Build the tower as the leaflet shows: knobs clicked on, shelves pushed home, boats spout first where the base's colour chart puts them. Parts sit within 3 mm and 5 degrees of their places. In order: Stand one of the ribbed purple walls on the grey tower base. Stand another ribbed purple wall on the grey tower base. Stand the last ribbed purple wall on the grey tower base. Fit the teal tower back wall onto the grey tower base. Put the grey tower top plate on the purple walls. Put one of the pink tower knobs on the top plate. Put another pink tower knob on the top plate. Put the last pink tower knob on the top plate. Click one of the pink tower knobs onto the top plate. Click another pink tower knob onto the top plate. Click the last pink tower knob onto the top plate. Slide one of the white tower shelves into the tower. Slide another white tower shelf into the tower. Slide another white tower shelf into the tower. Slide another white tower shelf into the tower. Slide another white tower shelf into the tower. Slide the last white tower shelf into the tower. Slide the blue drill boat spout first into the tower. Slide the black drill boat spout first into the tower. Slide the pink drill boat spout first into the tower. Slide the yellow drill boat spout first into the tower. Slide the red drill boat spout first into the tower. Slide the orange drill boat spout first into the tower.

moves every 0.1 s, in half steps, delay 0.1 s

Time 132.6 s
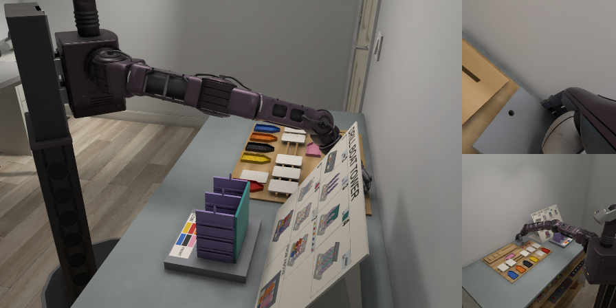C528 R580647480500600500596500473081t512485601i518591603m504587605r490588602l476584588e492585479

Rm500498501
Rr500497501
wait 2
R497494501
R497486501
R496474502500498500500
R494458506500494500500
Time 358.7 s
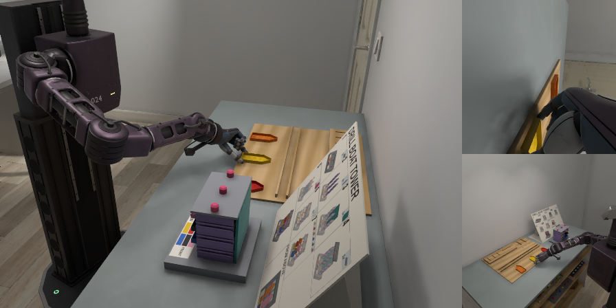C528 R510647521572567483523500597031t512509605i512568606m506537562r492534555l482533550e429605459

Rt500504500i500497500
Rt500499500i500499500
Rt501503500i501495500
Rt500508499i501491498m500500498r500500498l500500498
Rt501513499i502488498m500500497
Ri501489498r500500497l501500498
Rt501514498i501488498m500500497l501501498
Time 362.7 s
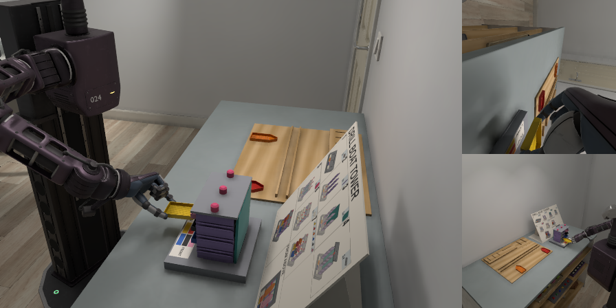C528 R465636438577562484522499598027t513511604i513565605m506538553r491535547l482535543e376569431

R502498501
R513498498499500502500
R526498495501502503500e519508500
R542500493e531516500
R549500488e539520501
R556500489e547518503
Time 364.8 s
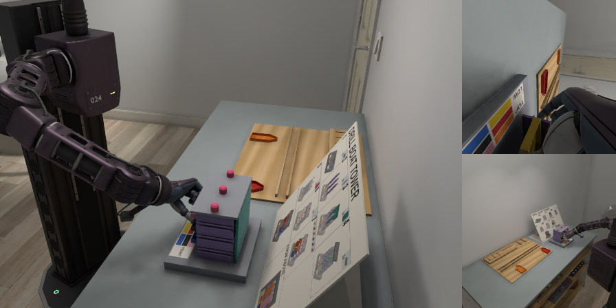C528 R486637433575565484522499597033t513507605i513570605m506537558r492534551l482533546e395576433

Rr500500502l500500501
Rl500500501
R496498502r500500502l500500501
R480496509l500500501
R462492519l501500501e451500489
R466492545r500500501l501500502e454494491
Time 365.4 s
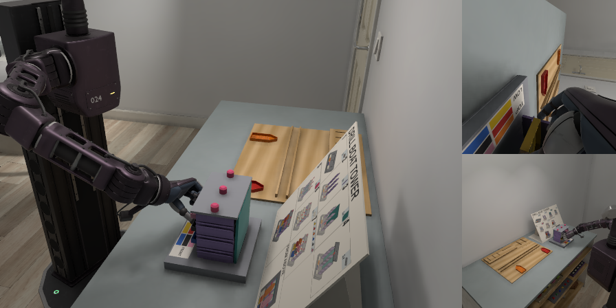C528 R485637433575565484522499597033t513508605i513570605m506537562r492534555l481533548e393575433

R482494564t500497500i500503500
R501496568
R510498560
R520500566499500502500
R530500582501500503500
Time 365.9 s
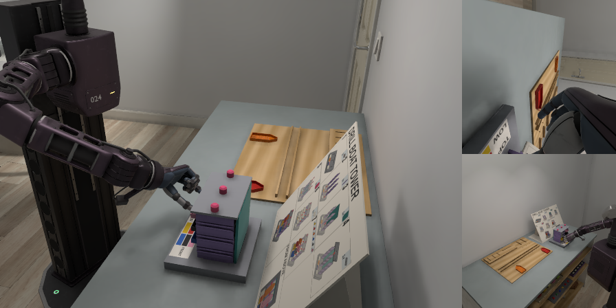C528 R481636447574565483522499597037t513505605i513573605m506537562r492534556l482533550e388573432

R540500595
R543500599
R536502583499500502500
R530504565
R532510559
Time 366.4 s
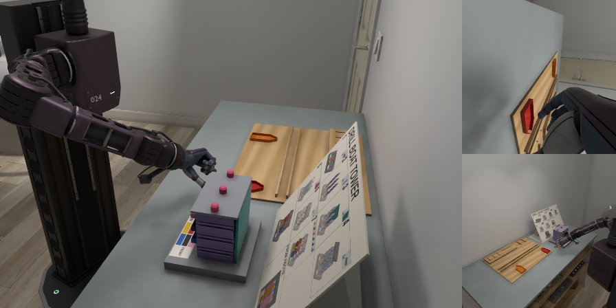C528 R490637469573566483523500597037t513505605i513573605m506537562r492534556l482533550e401571436

R535516561
R534518556
R527514547499500502500
R516508528
R505502510500500500500
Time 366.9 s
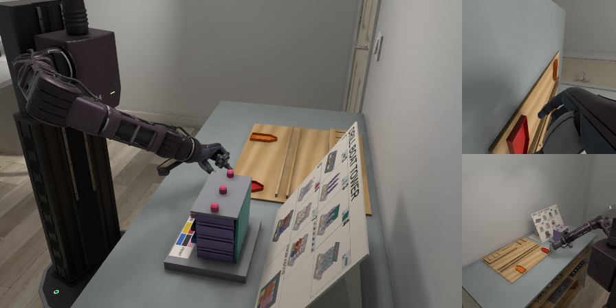C528 R499640483572567483523500597037t513505605i513573605m506537562r492534556l482533550e413574441

hold
hold
R506514501
R512528500
R512530500
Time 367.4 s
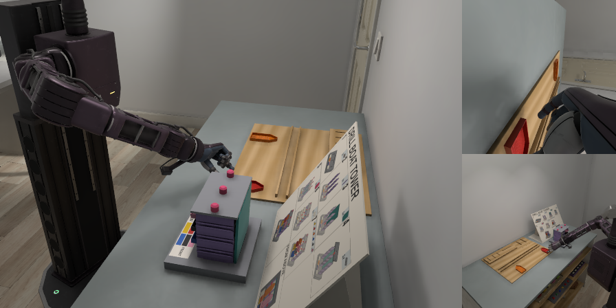C528 R500642484572567483523500597037t513505605i513573605m506537562r492534556l482533550e415575442

R510524499
R506514501
R501506503
hold
Rt500505500i500495500
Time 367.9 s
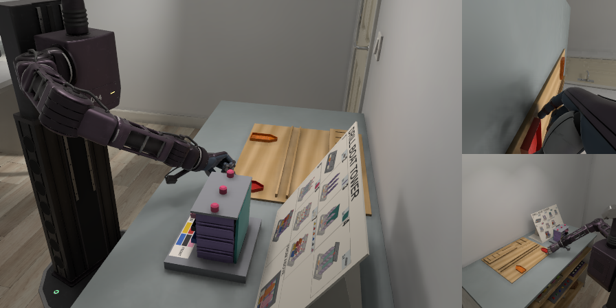C528 R502647483572567483523500597037t513505605i513573605m506537562r492534556l482533550e416581443

hold
Rt500505500i500495500
Rt500504500i500495500
Rt500504500
Rt501500500i500499500
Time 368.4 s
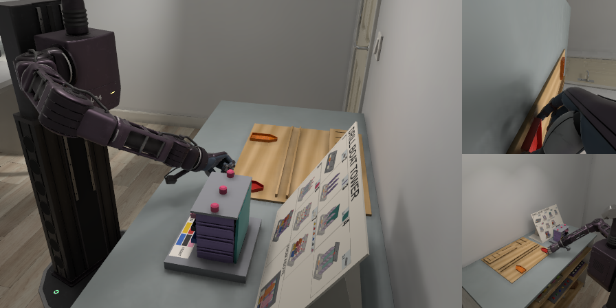C528 R502647483572567483523500597029t512510605i513567605m506537562r492534556l482533550e416581443

Rt501504500i501496500r500500499
Rt501509499i501491499m500500498r500500498l500500498
Rt501512498i501488498m500500497r500500497
hold
Rt501513498i501487498m500500497r500500498l501500498
Rr500500498
Rm500500497r500500498l500500498
Rr500500498l500500498
hold
R499496502m500500498r500500498l500500498
R497480498
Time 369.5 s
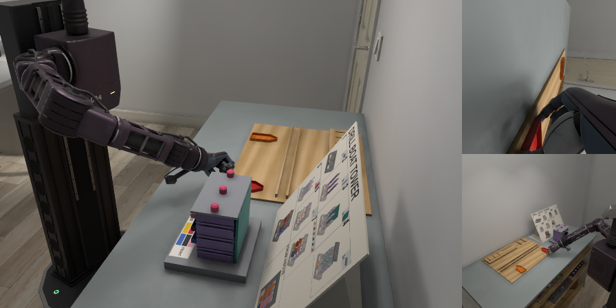C528 R502647483572567483523500597027t513511604i513565605m506537556r492534550l482533545e416581443

R487462490
R468452476m500501498r500501499l500501499
R446454458501498498500
R430458446500498496500
R421468438
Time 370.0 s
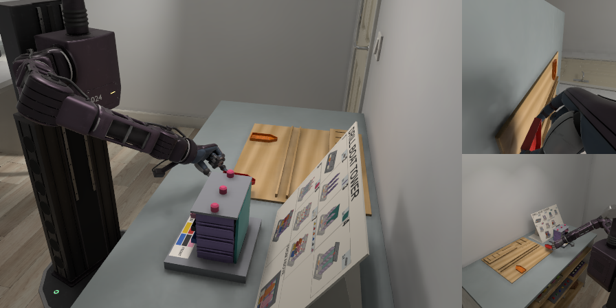C528 R494638476573566484522499598027t513511604i513565605m506538553r492534548l482534543e409573439

R418476434499500497500r499501499l500501500
R420482432499500497500
R427484432
R436486433499500497500
R453488443
